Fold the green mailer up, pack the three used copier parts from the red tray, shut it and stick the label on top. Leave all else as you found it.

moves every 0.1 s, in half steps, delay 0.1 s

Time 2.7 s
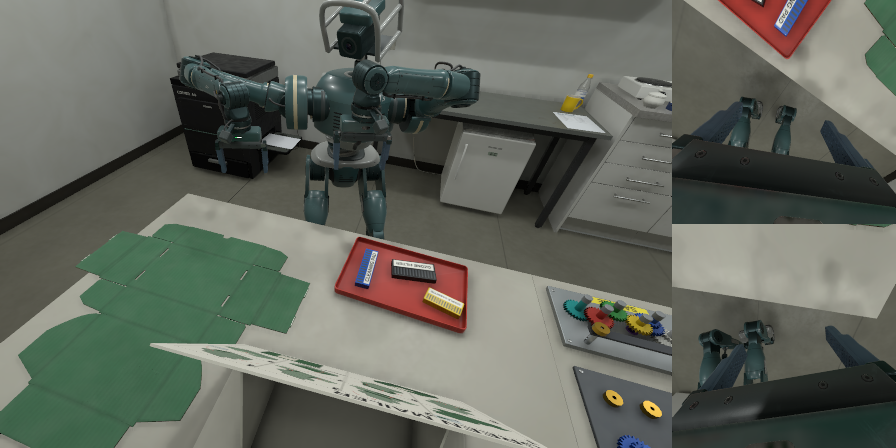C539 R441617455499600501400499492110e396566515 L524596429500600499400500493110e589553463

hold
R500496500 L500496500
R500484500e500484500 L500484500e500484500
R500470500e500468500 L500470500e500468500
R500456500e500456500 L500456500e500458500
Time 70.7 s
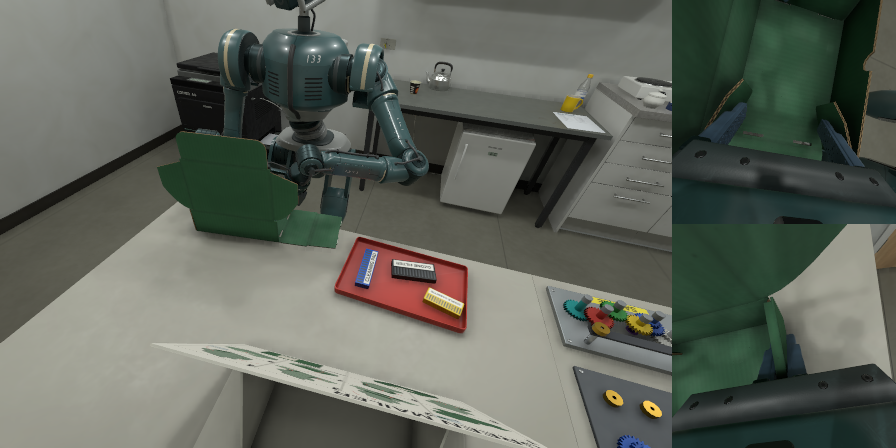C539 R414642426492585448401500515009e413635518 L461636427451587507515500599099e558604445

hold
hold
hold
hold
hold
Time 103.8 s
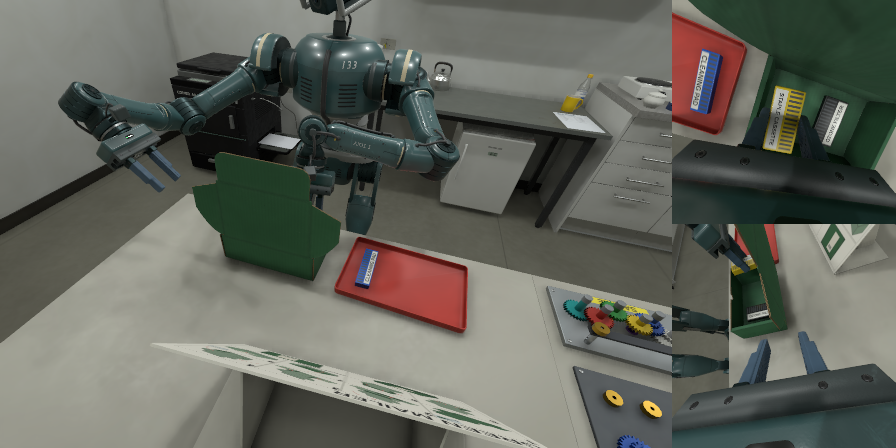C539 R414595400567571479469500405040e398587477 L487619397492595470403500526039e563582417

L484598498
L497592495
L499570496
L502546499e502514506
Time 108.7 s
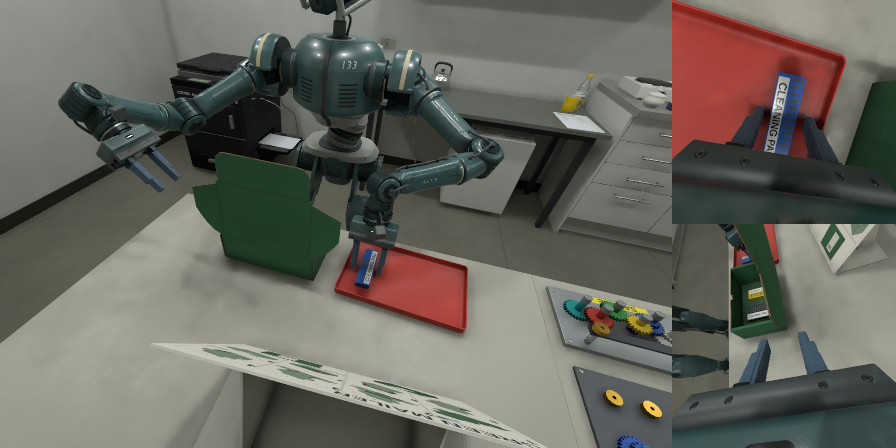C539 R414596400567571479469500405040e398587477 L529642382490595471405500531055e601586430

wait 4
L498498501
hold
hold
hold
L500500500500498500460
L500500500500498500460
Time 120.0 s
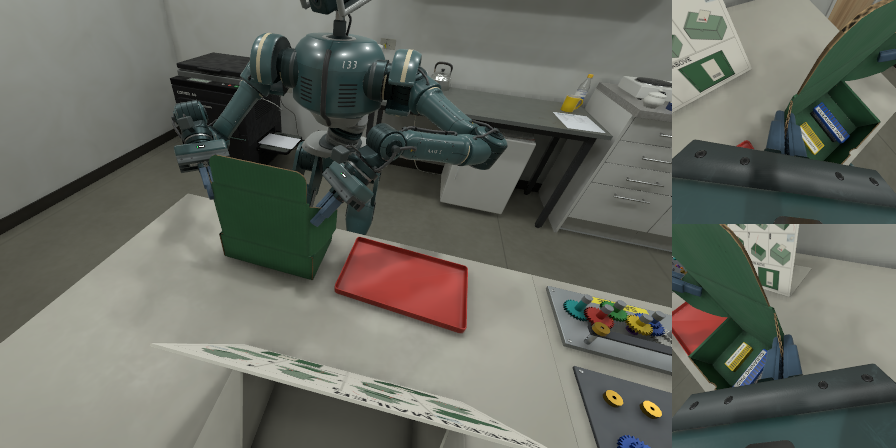C539 R439602396531557424408500462002e408616496 L496599376438570464450501587002e597576424

R506498501501538497500 L498508504502460496500
R506498501501538497500 L498508504502462496500
R506500501502538499500 L496508505502462496500
R507500500502538499500 L495508503502462496500e467498484
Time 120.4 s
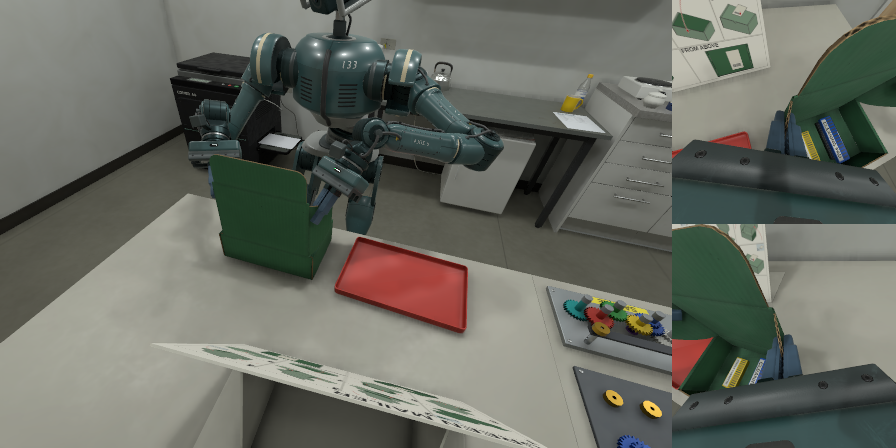C539 R440602397505557418400499493002e414619494 L495599377452569446425500566002e593577423

R507500500501538497500 L495508503502462496500
R509500499501536497500 L495508503502462496500
R508500497502536499500 L494506502502462496500
R508500497502536499500 L492506503501464497500
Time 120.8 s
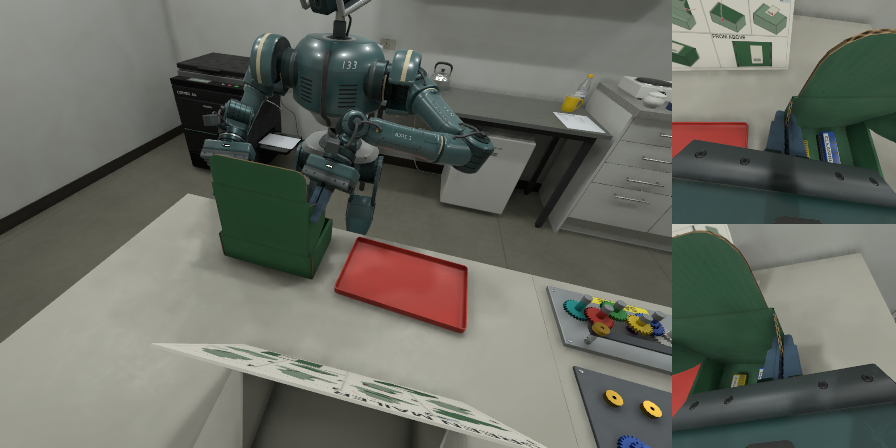C539 R441602397485557419402499518002e423621489 L494599378467570437411499546002e585577419

R508500497501536497500 L492506503501464497500
R511500498501536497500 L492506503501464497500
R511500498501528497500 L492504503501472497500
L495504503501486497500
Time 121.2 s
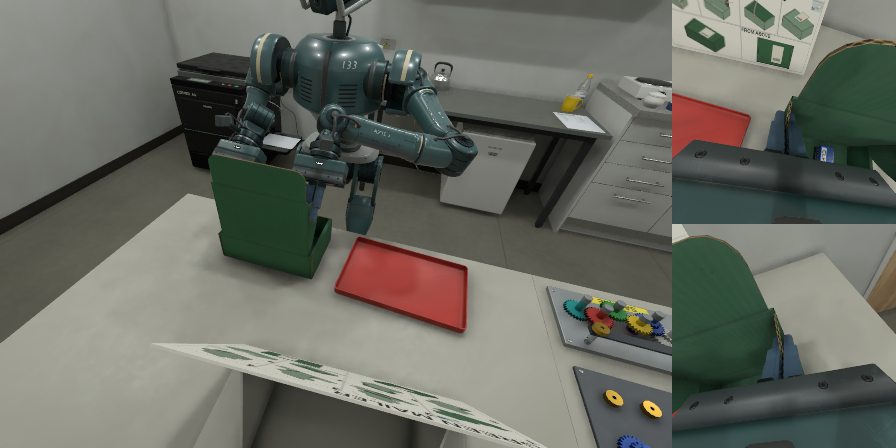C539 R442602396463557426411500545002e431621483 L494599378484570431402499521002e575578417

R506500498502500499500
hold
hold
R504500499501498497540 L498504501
R501500502501494497540 L500506500
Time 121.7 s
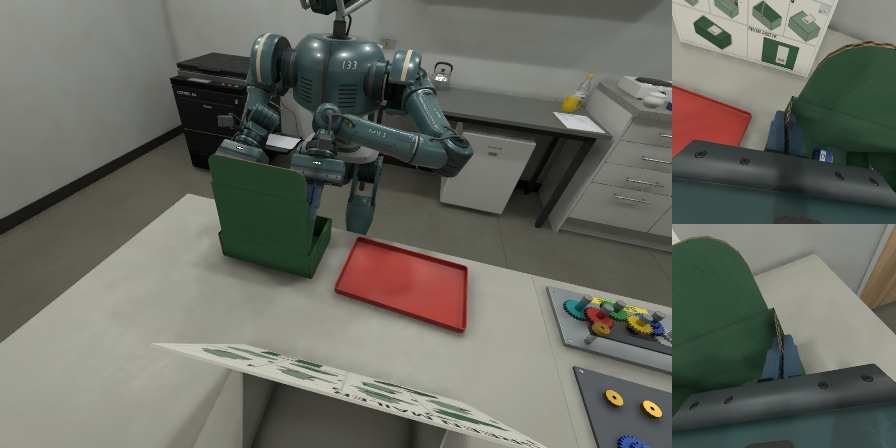C539 R442602396463557427411499545002e431621483 L494599378485570430402499520002e574578417

R498498504502482499540
R493498507503470501540
R494496509503462501540
R493494512500462500532
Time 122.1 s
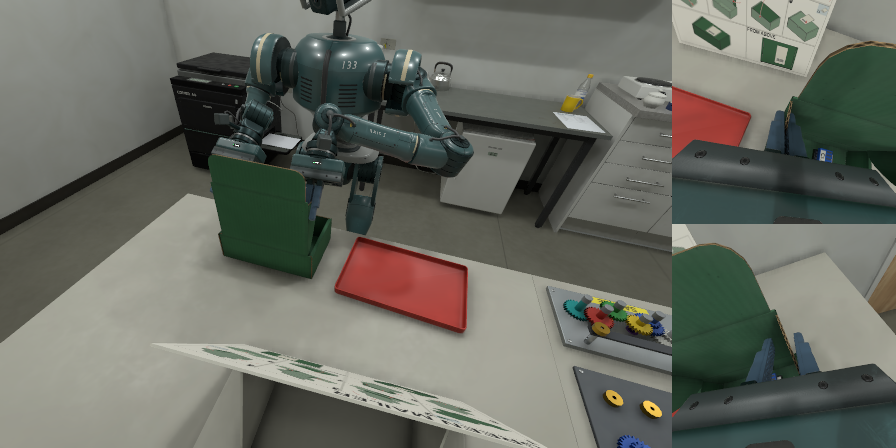C539 R441601398475557422405500531037e426622487 L493599378484570430402499521002e575578417

R493494512497462499500e450496534
R493494514497462499500e450494536
R488494515496462501500
R486496519492464498500
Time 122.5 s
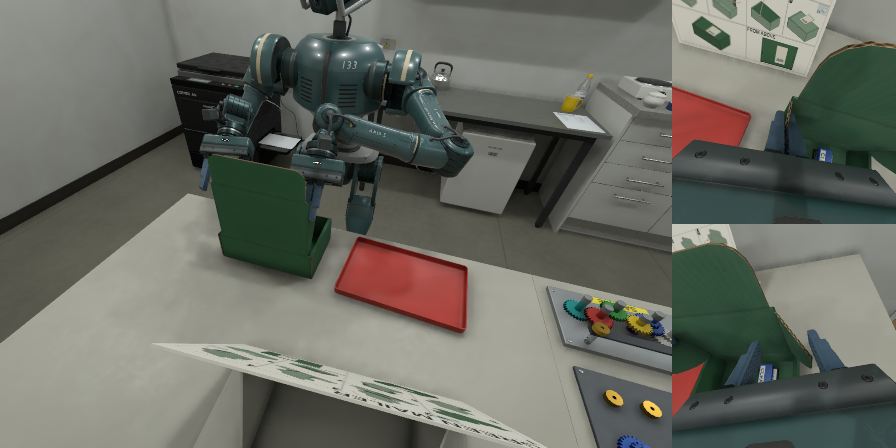C539 R440599400498556417400500503065e416621495 L493599378484570430402499521002e575578417

R481498522488466496500
R476498526483466497500
R475500527482466495500
R476500526482468495500
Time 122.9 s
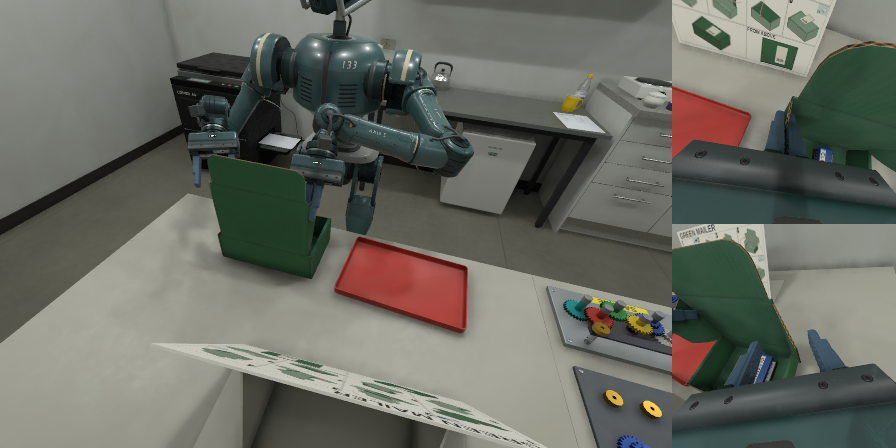C539 R435598406520548414403501477065e406621509 L493599378484570430402499521002e575578417

R477500520482468495500
R481500515483468492500
R484502506484466491500
R488502496486466490500e494494502
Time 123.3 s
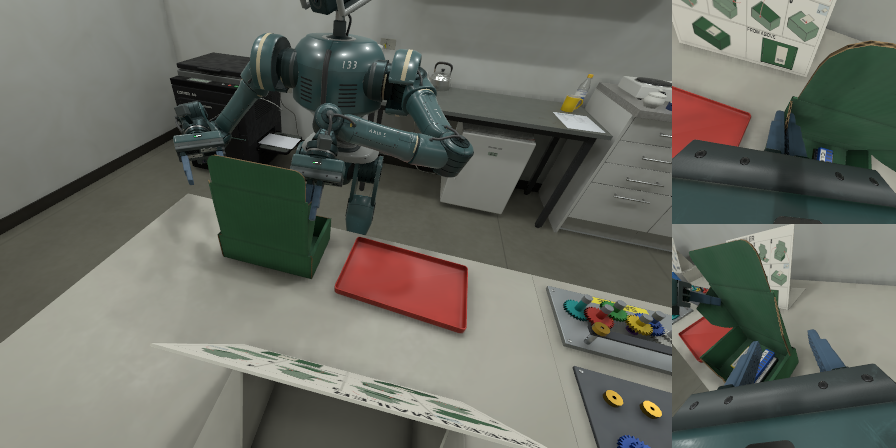C539 R431598410543535417411502455065e401618519 L493599378484570430402499521002e575578417

R490502485488466489500e504500478
R494502480489466488500
R494502477491466490500
R495504479491466490500
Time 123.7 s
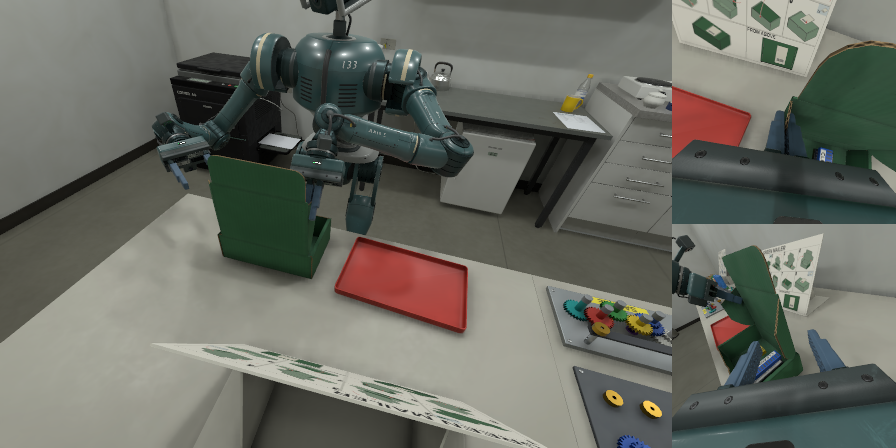C539 R429598407564524427425504434065e402618512 L493599378484570430402499521002e575578417

R494504477488464489500
R494502477489464488500
R494502477489466488500
R494504477491466490500
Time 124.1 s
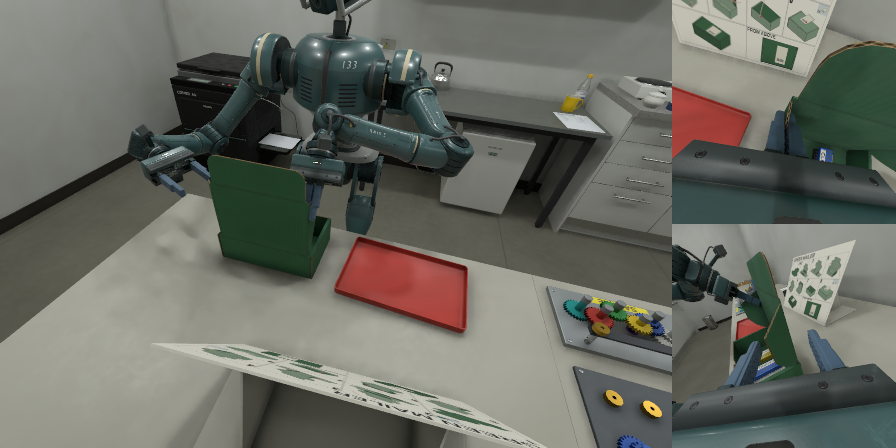C539 R427599402585511448447503415065e404614498 L493599378484570430402499521002e575578417

R494504477491466490500
R500504478491468490500
R518502480494478492500
R538502482498488497500
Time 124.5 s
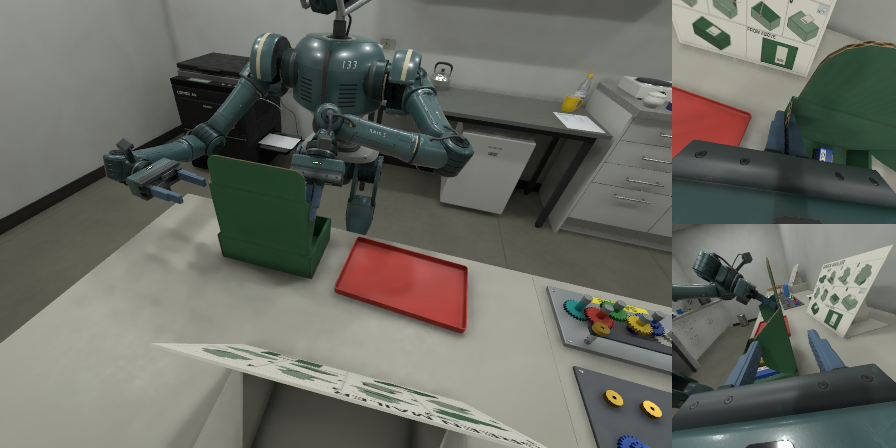C539 R427599397594500467467500406065e407607483 L493599378484570430402499521002e575578417

R551502490499496498500
R554502498
R554502498
R552500491
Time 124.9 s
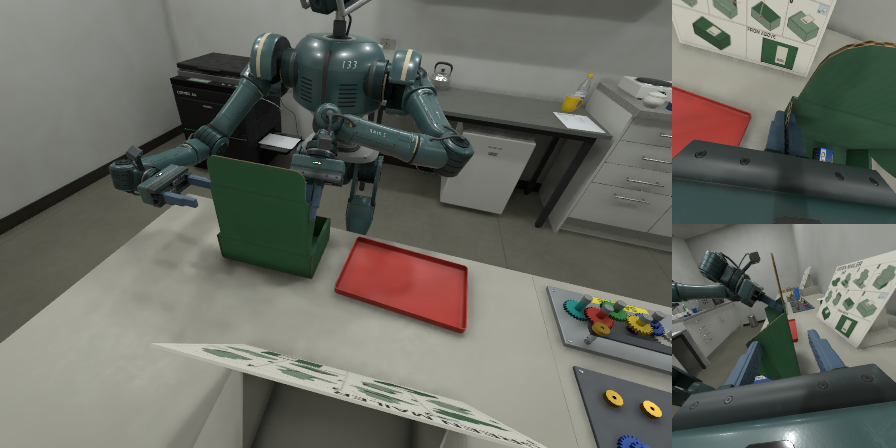C539 R438599396595500469469500405065e412610483 L494599378484570430402499521002e575578417

R551500483
R546500476
R529500483
R512500492
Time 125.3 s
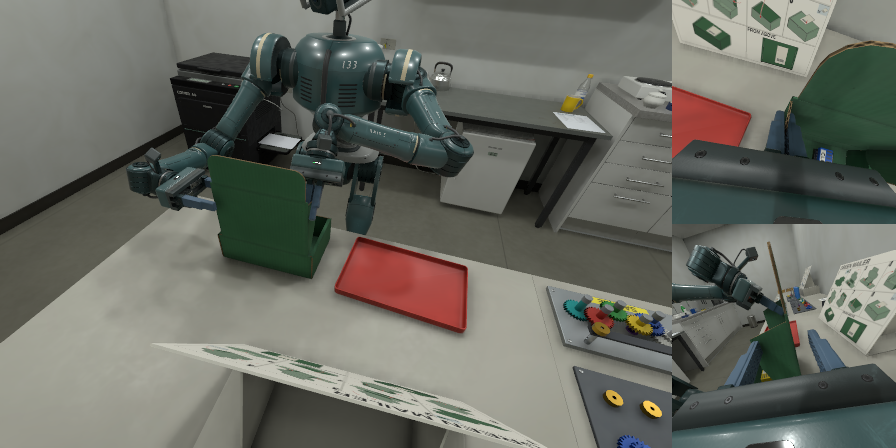C539 R447599392595500469469500405065e416611480 L494599378484570430402499521002e575578417

hold
hold
R500500500500500500460
R500500500500500500460
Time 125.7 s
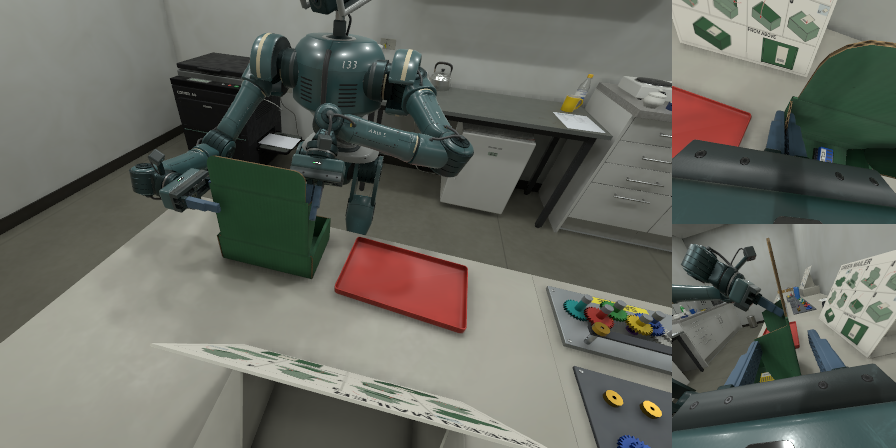C539 R447599392595500469469500405056e416611480 L494599378484570430402499521002e575578417

R502502499500500500460
R501502497500500500460
R502502499500500500460
R502500499500500500490
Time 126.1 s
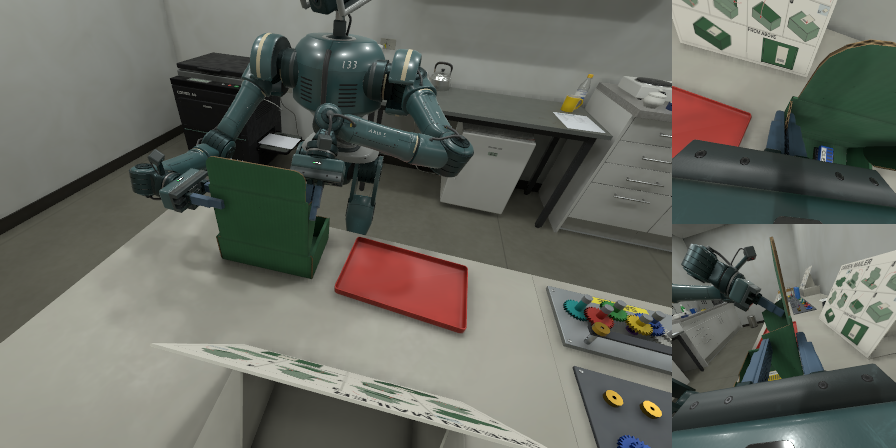C539 R447599392595500469469500405023e416611480 L494599378484570430402499521002e575578417

R502500499501500502490
R499500498501502502475
R500500500
hold
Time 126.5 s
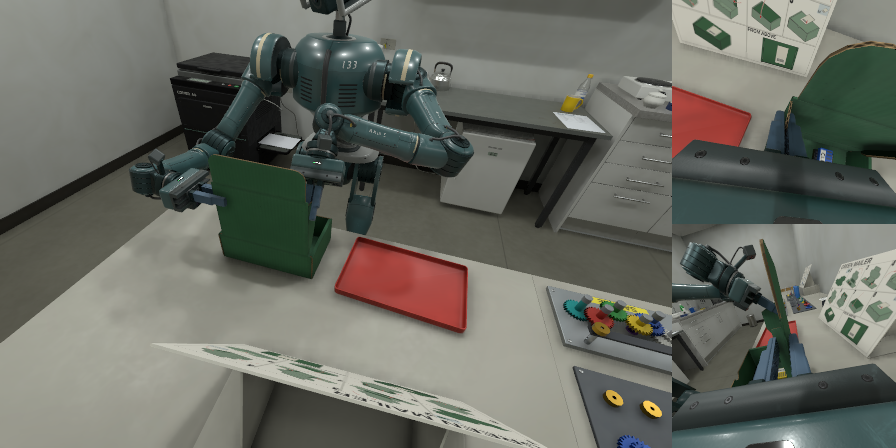C539 R447599392595501469469500405007e416611480 L494599378484570430402499521002e575578417

hold
hold
R502500499499500498500 L502506499501500497500
R502502506488500503500 L506508508488498501500
R505504514476502507500 L508512519475498505500
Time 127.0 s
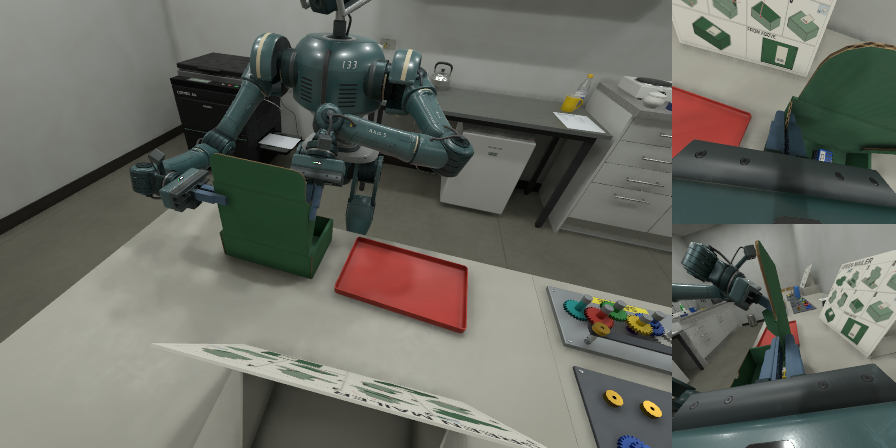C539 R448599393595500470470496405006e416611481 L494600379484567428402499521002e575579417

R507506522470502508500 L510516525468500507500
R507506524468504510500 L510518525468500507500
R507508524468504510500e498524533 L508522523470500508500
R507510524470504508500e498522533 L510524522470500508500
